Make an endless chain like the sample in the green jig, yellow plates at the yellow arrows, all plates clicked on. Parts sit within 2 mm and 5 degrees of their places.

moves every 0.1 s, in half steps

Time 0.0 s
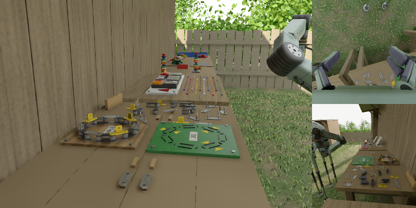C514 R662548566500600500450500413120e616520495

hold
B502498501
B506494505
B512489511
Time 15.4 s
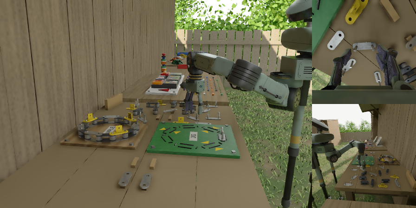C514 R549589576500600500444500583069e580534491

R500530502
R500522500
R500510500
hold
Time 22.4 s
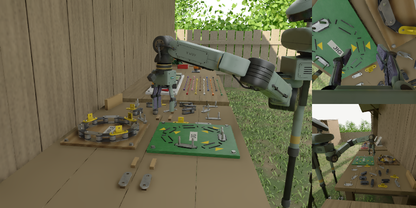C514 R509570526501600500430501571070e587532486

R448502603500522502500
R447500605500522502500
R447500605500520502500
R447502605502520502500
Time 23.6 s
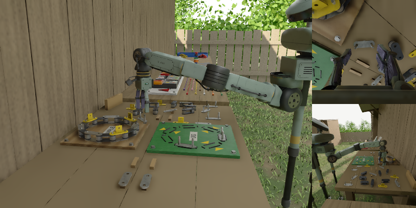C514 R487584570500600500458500591070e561540520

R498506498
hold
R500500500
hold
R500502500
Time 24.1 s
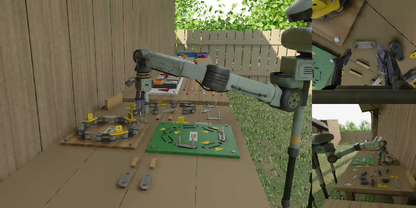C514 R487585570500600500458500591070e561541520

R500512502
R500526504500502500500
R500532502
R500532500
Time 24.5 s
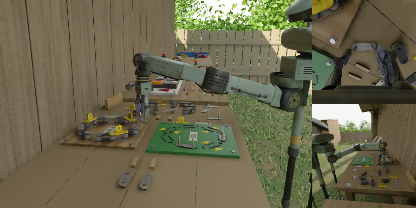C514 R487591570500600500459500591070e561543519

R500522500
R500510500
R500504500
hold
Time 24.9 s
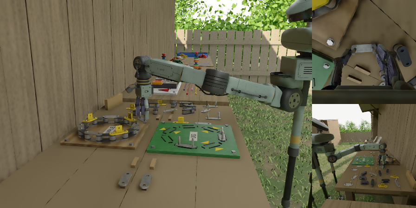C514 R487593570500600500459500591070e560544519

hold
R500500500500500500480
hold
hold
hold
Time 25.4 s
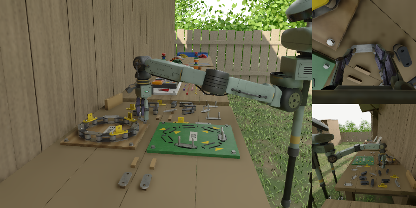C514 R487593570500600500459500591058e560544519

hold
hold
hold
hold
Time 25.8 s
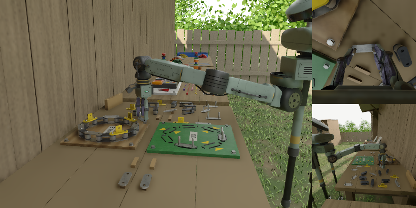C514 R487593570500600500459500591057e560544519

hold
hold
R500480500
R502456498500502500500
R507428487500504500500
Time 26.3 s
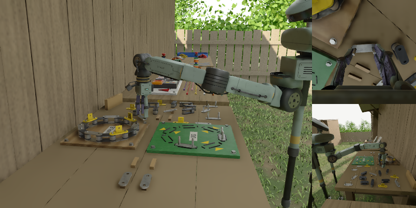C514 R487589570500600500459500591057e561542519

R511416471500506500500
R519416446500506500500
R530430425500506500500
R537452407500506498500
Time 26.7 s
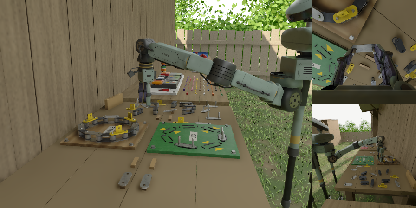C514 R491572559499600500464499593057e566534513

R540472399498506498500e541490426
R540488397498506498500e546502422
R541496393500508498500
R541500391500508498500
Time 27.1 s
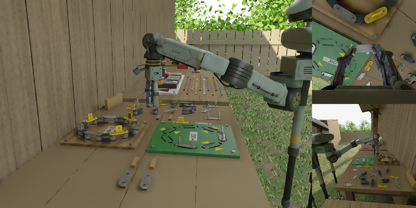C514 R500568537499600500468500595057e577533496

R541500393500506500500
R543502394500506500500
R542508398500506498500
R538530401498508498500
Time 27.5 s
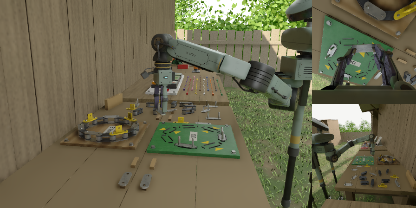C514 R510568513499600500473500596057e590535482

R532550417498508500500
R522564444500506500500
R511562473
R503548492
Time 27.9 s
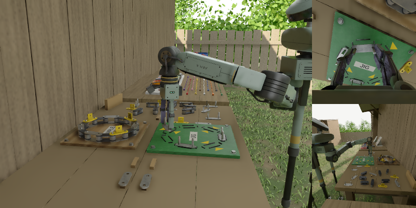C514 R514581501499600500477500597057e598541473

R500530500
R500516500
R500510500
hold
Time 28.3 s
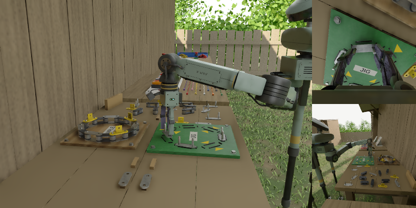C514 R514586501500600500477500597057e598544472

R500500500
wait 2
R500508500500502500500
R500514500
R500518498
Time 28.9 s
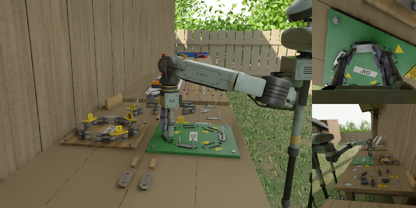C514 R514587501500600500478500598057e598545472

R500516498
R500512500
R500508500
hold
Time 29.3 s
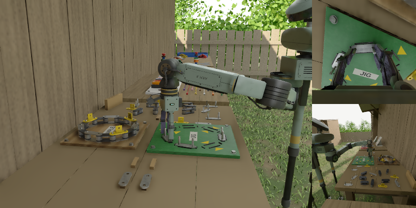C514 R514590501500600500478500598057e599546471

hold
hold
R500500500500500500511
hold
hold
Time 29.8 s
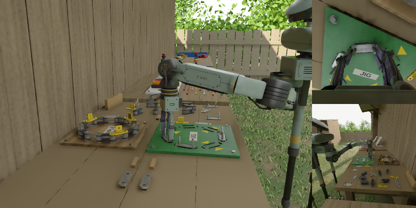C514 R515590500500600500478500598065e599546471

hold
hold
hold
R500478500
R502458504500502500503
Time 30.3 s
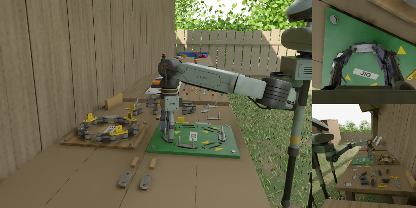C514 R514588500500600500478500598069e599545472

R515450532500508500500
R532454561500518498500
R546470587500524500500
R552490600500526500500e498498502
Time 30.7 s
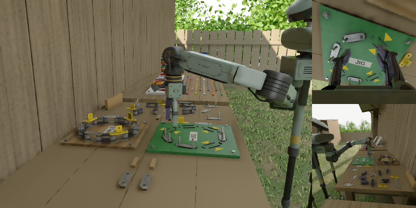C514 R520579512499600500489500599072e599540473

R556500608500528498500
R554502604500526498500
R556502608500526498500
R556500606502526498500
